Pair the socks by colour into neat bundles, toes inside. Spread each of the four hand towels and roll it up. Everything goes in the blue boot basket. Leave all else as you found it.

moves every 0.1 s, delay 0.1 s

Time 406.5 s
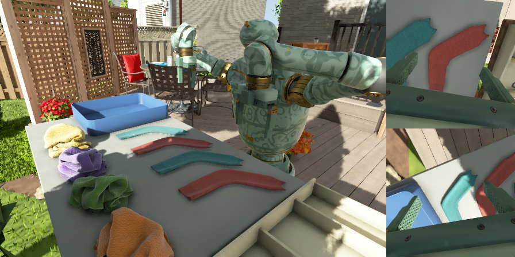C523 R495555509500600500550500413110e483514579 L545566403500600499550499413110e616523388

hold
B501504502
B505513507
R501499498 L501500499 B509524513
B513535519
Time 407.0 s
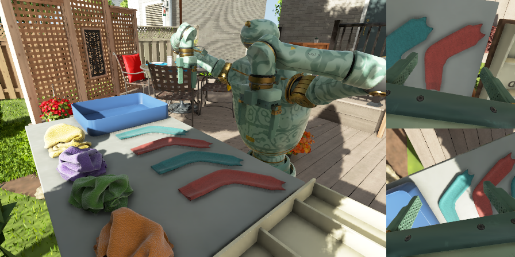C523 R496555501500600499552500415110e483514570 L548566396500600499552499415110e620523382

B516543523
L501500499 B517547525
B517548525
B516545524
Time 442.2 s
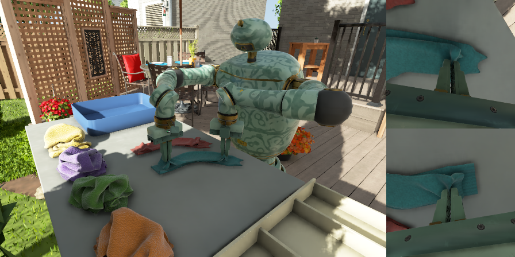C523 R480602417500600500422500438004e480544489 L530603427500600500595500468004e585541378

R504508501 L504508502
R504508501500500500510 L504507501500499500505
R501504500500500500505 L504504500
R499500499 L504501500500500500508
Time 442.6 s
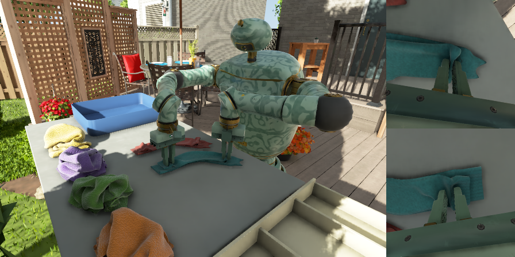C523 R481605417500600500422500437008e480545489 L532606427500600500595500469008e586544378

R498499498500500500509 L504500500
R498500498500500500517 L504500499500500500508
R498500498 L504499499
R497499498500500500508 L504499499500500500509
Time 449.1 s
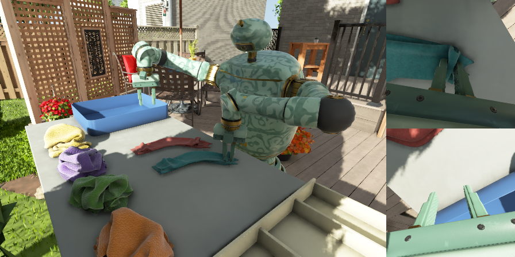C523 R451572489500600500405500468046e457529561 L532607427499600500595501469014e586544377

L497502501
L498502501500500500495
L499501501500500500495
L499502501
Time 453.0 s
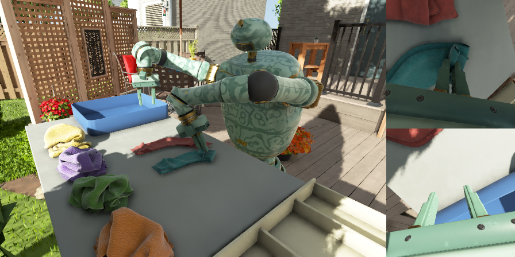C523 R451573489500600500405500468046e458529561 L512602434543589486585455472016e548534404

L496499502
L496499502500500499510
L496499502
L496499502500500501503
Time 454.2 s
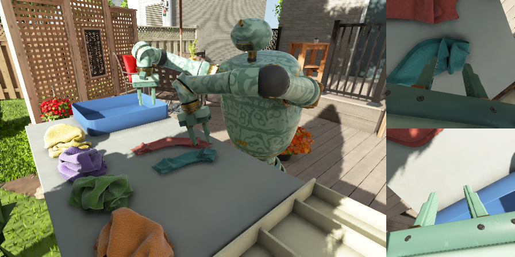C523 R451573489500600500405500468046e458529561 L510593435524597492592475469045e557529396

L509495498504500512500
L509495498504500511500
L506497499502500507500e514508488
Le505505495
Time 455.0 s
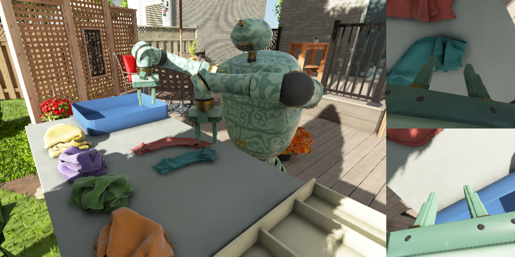C523 R451573489500600499405500468046e457529561 L514592433505600499595495468050e568533387

L514506495505500516500
L513505496505500516500
L512504496505500516500
L513504495506500516500
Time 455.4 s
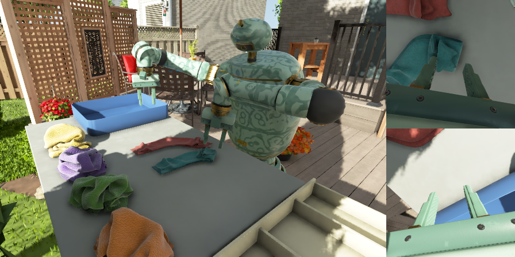C523 R451573489500600499405500468046e457529561 L519594431480598507592521469047e585542378

L513505495506499516500
L512505496505499515500
L507505498504500513500
L501506500504500512500
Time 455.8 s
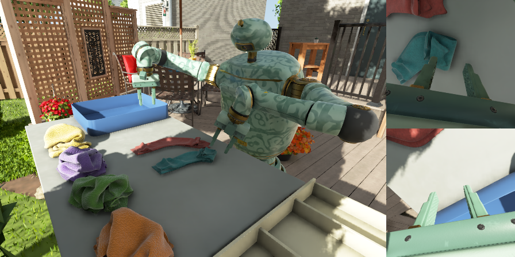C523 R451572489500600500405500468046e457529561 L524597429458590514585544472047e604552375

L498508501503500511500
L498508501503500511500
L498508502504500511500
L498507502504500510500
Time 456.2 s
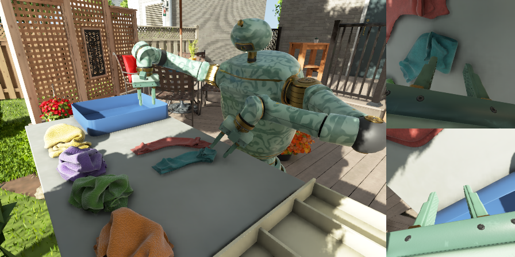C523 R451572489500600500405500468046e457529561 L523600429444580519576559475047e613559375

L495504502502500506500
L492501503
L491499503
L491499503
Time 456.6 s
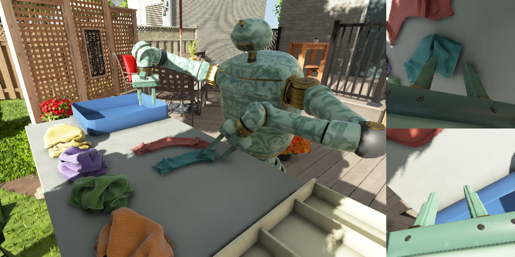C523 R451573489500600500405500468046e457529561 L520602431440577521573564476047e612561376

L491499503
L491500503
L492500503
L492499503
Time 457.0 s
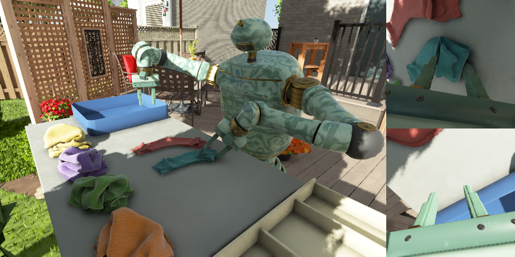C523 R451573489500600500405500468046e457529561 L516602432440577521573564476047e607562375

L495499502
hold
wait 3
L501500500500500499497
L500501500498500495500
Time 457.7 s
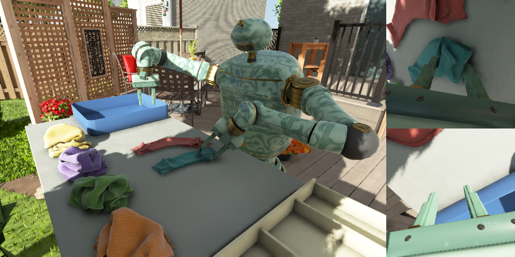C523 R451573489500600500405500468046e457529561 L514602432440577521573564476046e605562376

L499503500496500489500
L499503501495500486500
L499503501495500486500
L499503501495500487500
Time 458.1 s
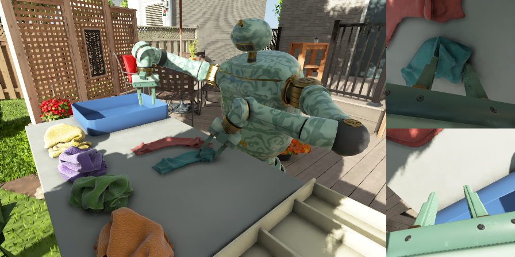C523 R451573489500600500405500468046e457529561 L514603432453587516582549473044e594557376

L500503500495500486500
L500503500496500486497
L499502501496500487504
L499501501496500490504
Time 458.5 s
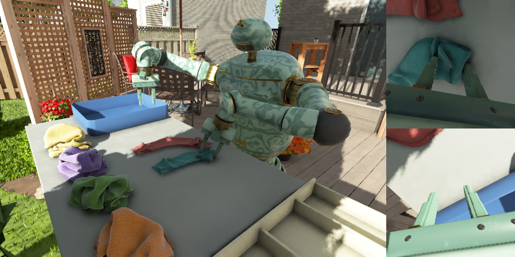C523 R451573489500600500405500468046e457529560 L514605432472596510591529470038e582551378

L500500501497500492505
L500500501498500493500
L499500500498500494496
L499500500499500496500
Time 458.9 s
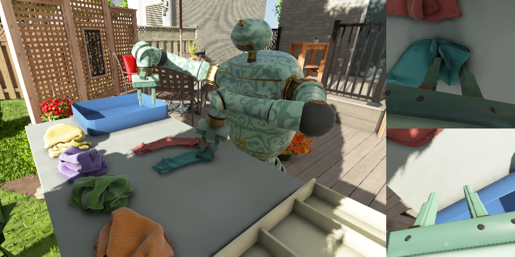C523 R451573489500600500405500468046e457529560 L513605433485599505594516469029e576547381

L499499501499500497494
L498499501499500498500
L498499502499500498495
L498499501499500498500
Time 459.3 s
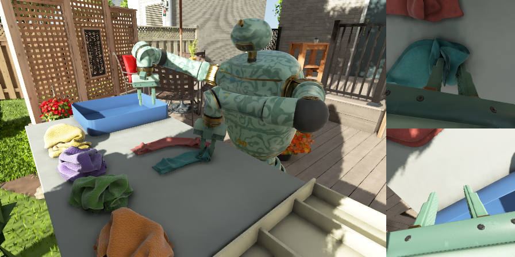C523 R451573489500600500405500468046e457529561 L512605433489599504594512469019e573546382

L498499501499500498495
L499499501500500498500
L499499501500500498493
L499499501499500497500
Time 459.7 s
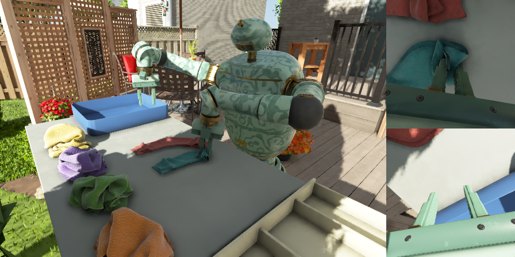C523 R451573489500600500405500468046e457529561 L511605433492600503595508469010e571545383

L499498501498500496495
L499498501498500496495
L499499500499500496500
hold
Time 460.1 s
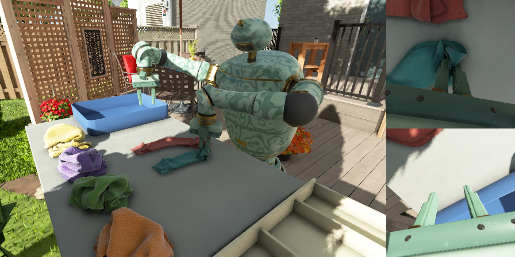C523 R451573489500600500405500468046e457529561 L511604433498600500595502469009e567543386

L500499501
hold
hold
L499496500499499498500
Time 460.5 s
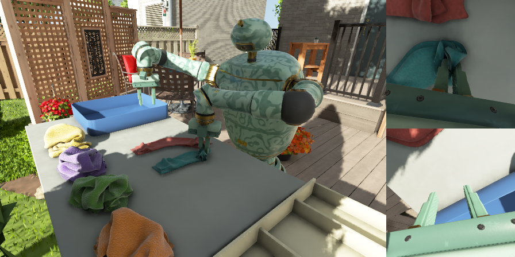C523 R451573489500600500405500468046e457529561 L511604434499600500595501469009e567542386

L498492500498498496500
L498490501498497495500
L498490501499496495500
L495491500499493494500
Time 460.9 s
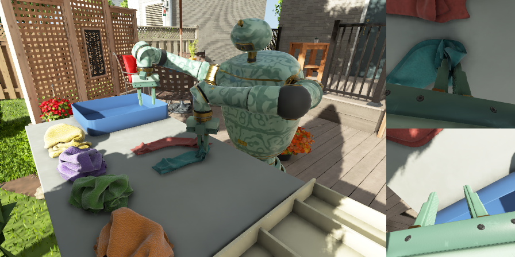C523 R451573489500600500405500468046e457529561 L510601434505600498596494472009e563538389

L492490500499490493500
L491490500498489492500
L491491499498489492500
L492494498499489493500
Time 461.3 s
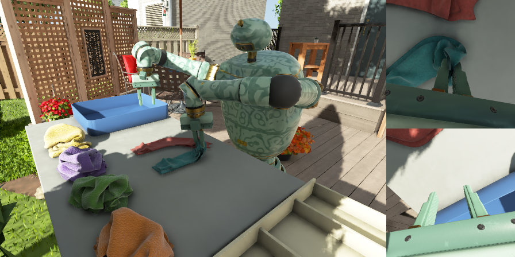C523 R451573489500600500405500468046e457529560 L506597433517599498598483487009e557532395

L493497497500489494500
L493498496500489495500
L493499496500490494500
L493499496500490494500
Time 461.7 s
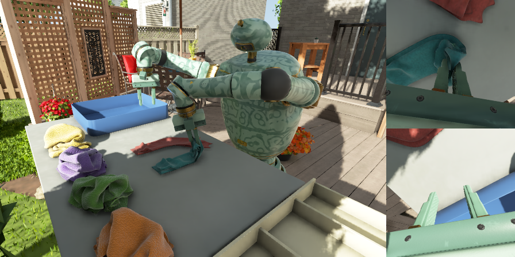C523 R451573489500600500405500468046e457529560 L503596432526596501596474503008e553531399

L493499496500490494500
L493501496501491494500
L493504495501492494500
L492505494501493494500e490516507
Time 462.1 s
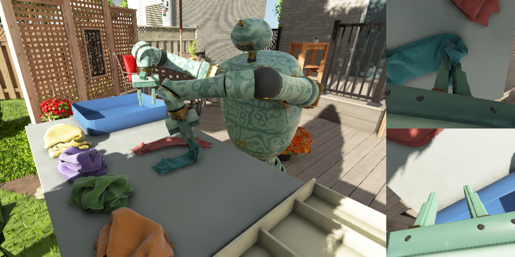C523 R451573489500600500405500468046e457529561 L499596430535593507592464516008e548532404

L492505494500493495500e490526504
L495507495500495496500e492527502
L497508497500497497500e494520503
L498509498500498498500e495514503
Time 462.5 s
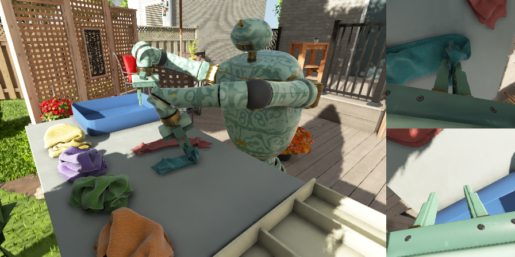C523 R451573489500600500405500468046e457529561 L496599428541591511587457523008e545542405

L498509498501498498500
L499505499
hold
hold
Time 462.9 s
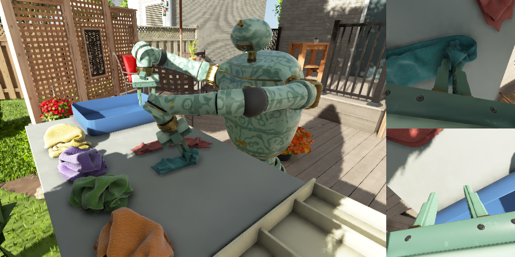C523 R451573489500600500405500468046e457529561 L496602427543589513586455525008e544545406

hold
hold
hold
L497500500499499500500
L494501499499499500510
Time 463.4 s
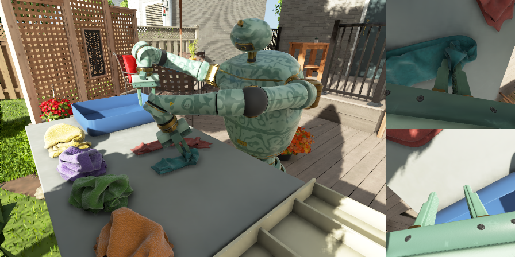C523 R451573489500600500405500468046e457529561 L495602427543590513586455525008e543545407

L494501499499499501500
L495499499499499502509
L495498499499500503500
L494499498499500503510
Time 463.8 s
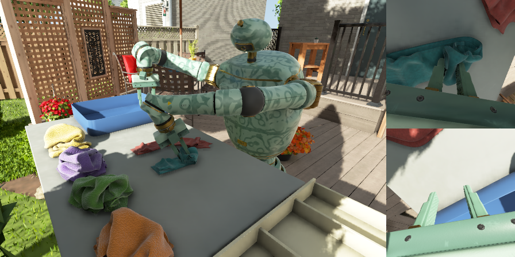C523 R451573489500600500405500468046e457529560 L492602426541591512587458527021e542545408

L494500498499500503500
L495498499499500504500
L497491499498500505500
L498483499498500507505
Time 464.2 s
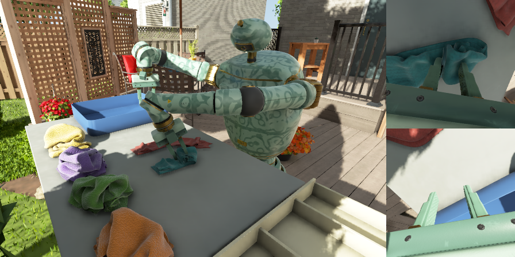C523 R451573489500600500405500468046e457529560 L490601426535593510589463527031e543544408

L498480499498500508500
L499481499498500508505
L503486501497499509500
L508490504497499510505
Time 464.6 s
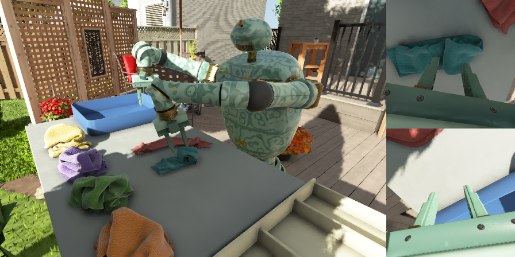C523 R451573489500600500405500468046e457529561 L490593425523597507593476529041e548539402

L511492504497499510500e521486482
L511491504497498510505e522479485
L511491505496498511500e521477488
L510493505497498510500e520477491
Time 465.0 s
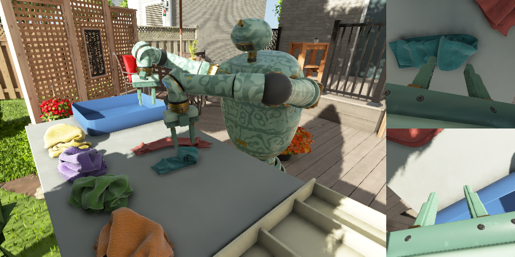C523 R451573489500600500405500468046e457529561 L494590427506600501595494532051e557531395

L507495503499499506500e511485496
hold
hold
hold
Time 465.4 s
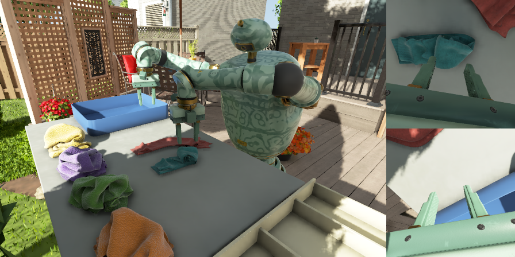C523 R451573489500600500405500468046e457529561 L495589428501600500595499533051e560527394

L507503504498501504487e507492498
L513506508497501509474e518481495
Re500499500 L516506509497501512500e520473499
L516506510496502511488e518467505
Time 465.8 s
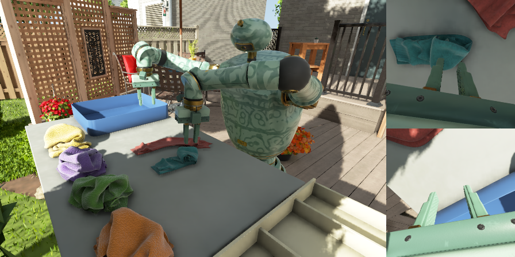C523 R451572489500600500405500468046e458529561 L500591430489599496594511531025e566520393

L516506510496502511500e515458516
L515506510497502510500e512453526
L509507506499501508500e506463527
L503509502500500505500e498477524
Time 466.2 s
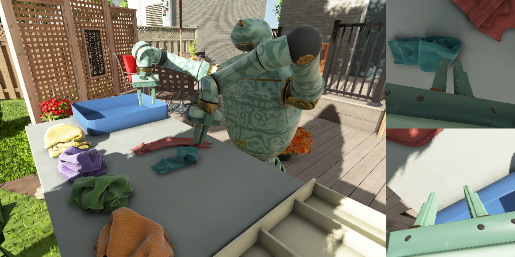C523 R451572489500600500405500468046e457529561 L505594433475596492592527527013e571502403

L500511501499500504500e494481524
L499510501499500504500e491481530
L500510501499500503500e489480538
L499509500499500503500e488483540
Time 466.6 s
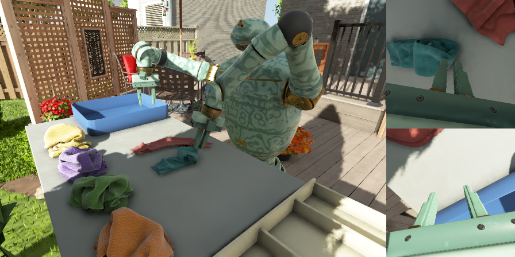C523 R451573489500600500405500468046e457529560 L505599433469595491591532527013e567494416

L496505497e492493521
L493501496501500499500e496503499
L492501496501500498500e496509489
L491501495501500498500e496510488
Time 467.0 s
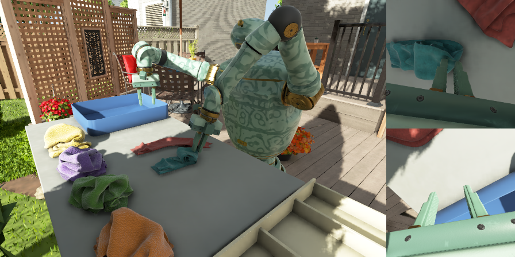C523 R451573489500600500405500468046e458528560 L502601432470595491591532527013e564494419

L490499494501499497500e497510488
L490498494501499497500e497511488
L490499494501499497500e496511489
L490498493501499497500
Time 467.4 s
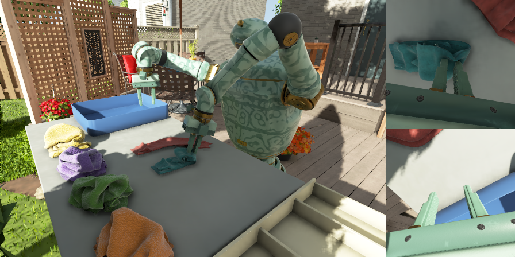C523 R451573489500600500405500468046e458528561 L498601429474596492592527529013e563498414

L490498494501499497500
L490499493501499497500
L489499493501499497500
L490498494500499497500
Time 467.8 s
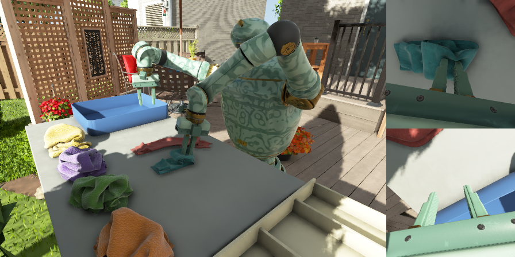C523 R451573489500600500405500468046e458528561 L493600426479598493593522530013e560503411

L495499496
L499499499500500500500
hold
hold
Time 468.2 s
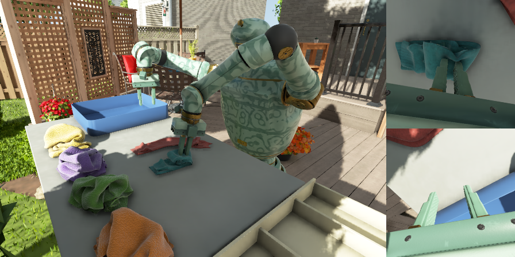C523 R451573489500600500405500468046e458528561 L491600425481598493593520531013e559504410

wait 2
L495499497500500499500
L491499494501500498500e496512492
L489499493501500497500e495516490
L490499492501499497500e495515492
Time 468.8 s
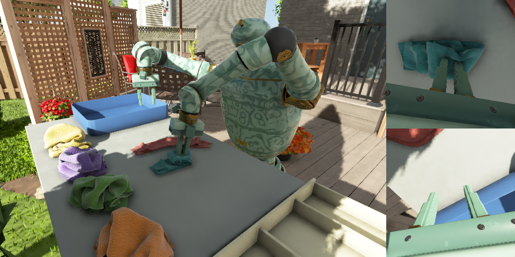C523 R451573489500600500405500468046e458528561 L489600423483598494593518531013e558509408

L490499493501499498500e496514493
L489498492501500498500e494514495
L490499492501500497500e494515495
L490499492501500497500e493518494
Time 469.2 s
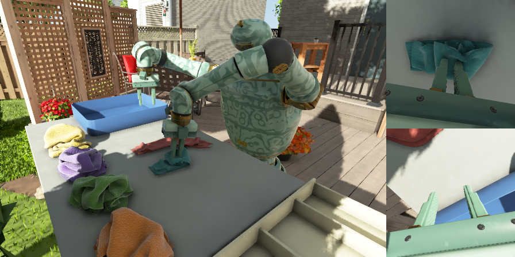C523 R451572489500600500405499468046e458528561 L484600420487599496594513532013e555515405

L490500492501500497500e493520495
L490500491501500497500e492520496
L490499492501500497500e492519498
L491499492501500497500
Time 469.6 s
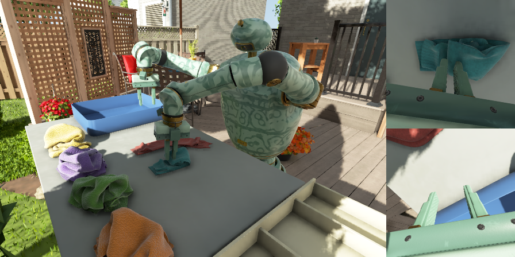C523 R451573489500600500405500468046e458528561 L479600416493600498594508532013e552524404

L495500496
hold
hold
hold
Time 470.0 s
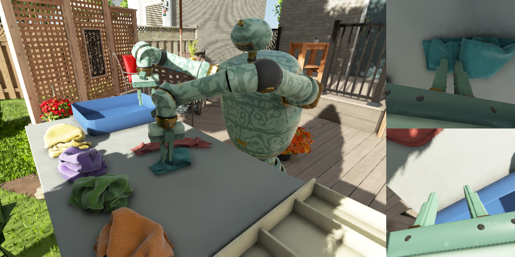C523 R451573489500600500405500468046e458528561 L477600415495600499594505532013e550526404

hold
L503491502500500500509
L506484504500501500518
L508482505
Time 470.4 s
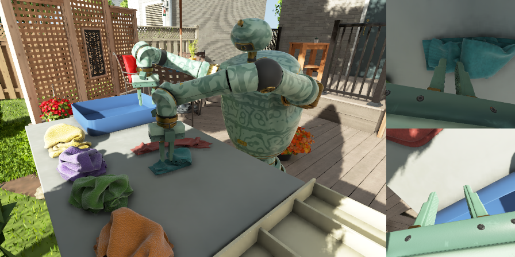C523 R451573489500600500405500468046e458528561 L478597415495600498594506532031e552523404

L509483506500500500513
L516489511499499500500
L524495516499499501513
L528498518499499502500
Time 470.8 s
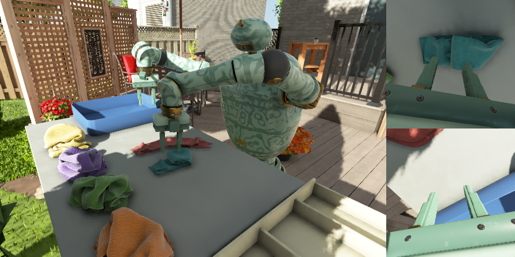C523 R451573489500600500405500468046e458528561 L484592419494600497594506532056e557517402

L529499518500498502514
L529499518500498502500
L526500517499499502500
L517505511
